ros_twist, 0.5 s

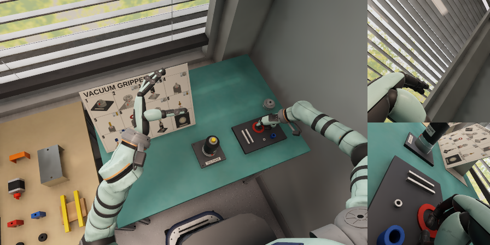R 450 -407 12, 0 0 -100, 50 87 0, 2, tips 15 28 90, 16 47 91, 5 37 56. L 447 43 540, 15 -98 12, -93 -18 -31, 81, tips 13 10 103, 18 -89 104, 3 -89 105. Base. Camera 182 134 953, 40 -19 -90, -35 -93 4

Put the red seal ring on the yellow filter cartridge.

right_twist: {linear: {x: -0.003, y: 0.010, z: 0.039}, angular: {x: 0.00, y: 0.00, z: 0.00}}
right_gripper: {position: 0.000}
right_thumb: {thumb_x: 0.000, thumb_y: 0.000, thumb_z: 0.000}
right_index: {index_x: 0.000, index_y: 0.000, index_z: 0.000}
right_middle: {middle_x: 0.000, middle_y: 0.000, middle_z: -0.003}
left_twist: {linear: {x: 0.000, y: 0.000, z: 0.000}, angular: {x: 0.00, y: 0.00, z: 0.00}}
left_gripper: {position: 0.081}
left_thumb: {thumb_x: 0.000, thumb_y: 0.000, thumb_z: 0.000}
left_index: {index_x: 0.000, index_y: 0.000, index_z: 0.000}
left_middle: {middle_x: 0.000, middle_y: 0.000, middle_z: 0.000}
cmd_vel: {linear: {x: 0.000, y: 0.000}, angular: {z: 0.000}}
